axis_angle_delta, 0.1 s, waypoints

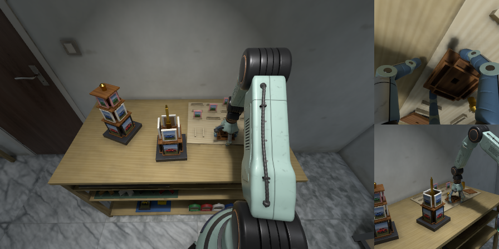R 372 -337 37, -2 1 -100, 81 -58 -2, 94, tips 0 -42 147, 57 23 147, -57 22 147. Base. Head -34 47. Camera 35 165 764, 56 -38 -74, -56 -83 0

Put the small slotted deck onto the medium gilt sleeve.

position: 0.0 0.0 1.2; rotation: -0.43 -0.62 0.66 0.8; gripper: 8.0; thumb: 0.0 0.1 0.0; index: -2.7 -0.6 0.0; middle: 2.7 -0.6 -0.1
base: 0.0 0.0 0.0
head: 0.6 -0.1
